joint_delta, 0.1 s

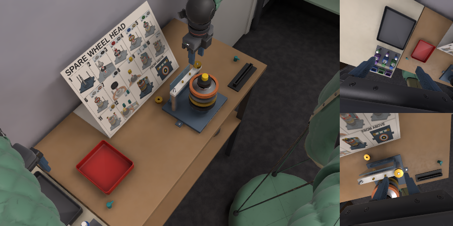R joints 98 38 -108 125 -93 76 98, 592 -68 1043, 0 0 -100, -20 -98 0, 42. L joints -31 117 20 101 111 -73 19, 708 593 1185, 0 0 -100, 0 -100 0, 110. Torso joints 779. Camera 298 659 1903, 26 -47 -84, -88 -47 -1

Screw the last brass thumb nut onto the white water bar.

R504485500488500498347500 L498500500500499502500500 T502
